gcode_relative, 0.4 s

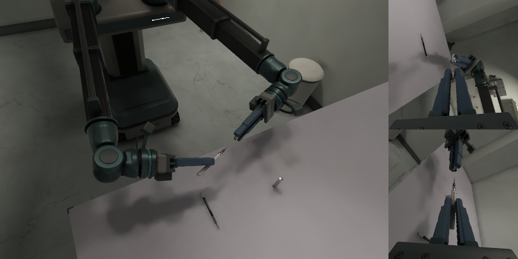R 974 -38 119, 25 94 -23, 57 5 82, 9. L 942 74 133, 34 -92 -17, -18 -24 95, 8. Camera 1186 -230 643, -49 32 -81, 44 89 8

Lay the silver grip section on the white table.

T1 G91 G1 X10.8 Y-27.7 Z-24.5 A-2.3 B18.3 C-14.9 S0.0
T2 G91 G1 X14.0 Y7.0 Z-6.0 A6.3 B-12.6 C12.4 S0.3
